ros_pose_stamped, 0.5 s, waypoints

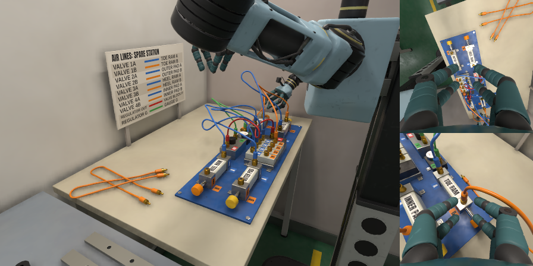R 342 -431 110, 48 55 -69, 80 -60 8, 27, tips 19 -22 131, 19 21 131, -19 20 131, -19 -22 131. L 347 199 396, 0 0 -100, 96 -28 0, 26, tips 18 21 131, 19 -21 131, -19 -21 131, -19 21 131. Base. Camera 36 790 495, 47 -79 -40, -86 -51 -2
right_pose: {position: {x: 0.3417, y: -0.4308, z: 0.1097}, orientation: {x: -0.814, y: -0.426, z: -0.369, w: 0.143}}
right_gripper: {position: 0.0266}
right_thumb: {thumb_x: 0.0187, thumb_y: -0.0216, thumb_z: 0.1307}
right_index: {index_x: 0.0186, index_y: 0.0212, index_z: 0.1307}
right_middle: {middle_x: -0.0186, middle_y: 0.0198, middle_z: 0.1310}
right_ring: {ring_x: -0.0186, ring_y: -0.0216, ring_z: 0.1310}
left_pose: {position: {x: 0.3467, y: 0.1994, z: 0.3963}, orientation: {x: -0.799, y: -0.602, z: 0.000, w: 0.002}}
left_gripper: {position: 0.0256}
left_thumb: {thumb_x: 0.0183, thumb_y: 0.0208, thumb_z: 0.1307}
left_index: {index_x: 0.0186, index_y: -0.0210, index_z: 0.1310}
left_middle: {middle_x: -0.0186, middle_y: -0.0206, middle_z: 0.1311}
left_ring: {ring_x: -0.0186, ring_y: 0.0209, ring_z: 0.1313}
base: {forward: 0.0000, left: 0.0000, turn_left: 0.000}

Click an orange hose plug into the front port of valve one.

right_pose: {position: {x: 0.3325, y: -0.4543, z: 0.1931}, orientation: {x: -0.954, y: -0.150, z: -0.259, w: 0.014}}
right_gripper: {position: 0.0255}
right_thumb: {thumb_x: 0.0189, thumb_y: -0.0210, thumb_z: 0.1308}
right_index: {index_x: 0.0186, index_y: 0.0215, index_z: 0.1303}
right_middle: {middle_x: -0.0186, middle_y: 0.0211, middle_z: 0.1312}
right_ring: {ring_x: -0.0186, ring_y: -0.0217, ring_z: 0.1314}
left_pose: {position: {x: 0.3467, y: 0.1996, z: 0.3964}, orientation: {x: -0.801, y: -0.599, z: -0.001, w: 0.004}}
left_index: {index_x: 0.0186, index_y: -0.0218, index_z: 0.1310}
left_middle: {middle_x: -0.0186, middle_y: -0.0204, middle_z: 0.1311}
left_ring: {ring_x: -0.0186, ring_y: 0.0211, ring_z: 0.1313}
base: {forward: -0.0004, left: 0.0000, turn_left: 0.000}
